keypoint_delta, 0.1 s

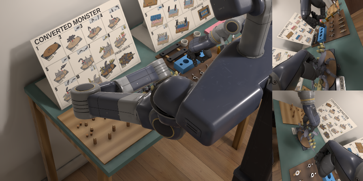R 255 1223 1286, 0 100 1, -99 0 14, 0, tips 21 44 80, 18 47 124, 6 44 75, -10 40 66, -22 39 60. L 100 1266 1201, -16 98 7, -26 3 -97, 3, tips 15 -35 125, 16 -60 125, 7 -45 63, -10 -42 56, -22 -42 51. Base. Camera 1345, 1 73 68, 100 -1 0

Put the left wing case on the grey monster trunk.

R500500500500500500500500500t500500500i500500500m500499500r500500501l500500501 L500500500498501496500500505t500503500i500497500m500500500r500500500l501500500 B500500500
